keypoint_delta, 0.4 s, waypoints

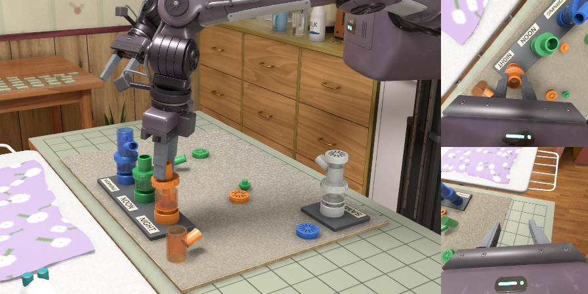R -268 345 1430, -47 70 -54, -76 0 65, 58. L -97 392 945, -11 99 8, 35 -4 94, 25. Base. Camera 1371, 0 35 94, 100 -1 0

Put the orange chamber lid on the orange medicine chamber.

R500500500500500501500500501 L497511499503501496508501508 B500500500
